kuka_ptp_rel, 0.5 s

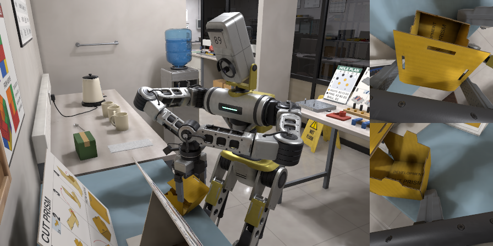R joints 101 12 -124 124 -151 78 108, 429 -4 17, 77 15 -63, 34 -92 19, 0. L joints 88 29 -82 93 88 -99 -22, 463 105 80, 0 3 -100, -100 -7 0, 107. Torso joints 357. Base. Camera 1078 677 615, -68 -66 -33, -69 72 -2

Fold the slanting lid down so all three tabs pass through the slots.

R: PTP_REL {A1 -2.78, A2 -2.68, A3 -1.80, A4 0.23, A5 -6.58, A6 7.79, A7 11.35}
L: PTP_REL {A1 7.87, A2 -15.41, A3 -13.26, A4 -11.89, A5 3.07, A6 -5.69, A7 2.69}
L: GRIP(95.0)
SET_torso({t1 -1.4})
